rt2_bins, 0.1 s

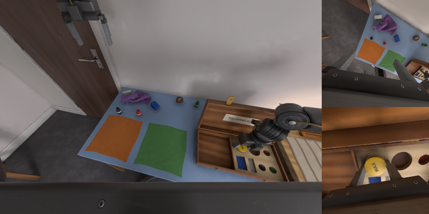R 323 -450 38, 0 0 -100, -9 -100 0, 56. L 601 265 469, 0 0 -100, 0 -100 0, 110. Base. Head 0 52. Camera 126 0 644, 62 0 -78, 0 -100 0

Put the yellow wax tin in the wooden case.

0 128 128 127 128 128 127 91 128 128 128 128 128 128 0 128 128 128 128 128
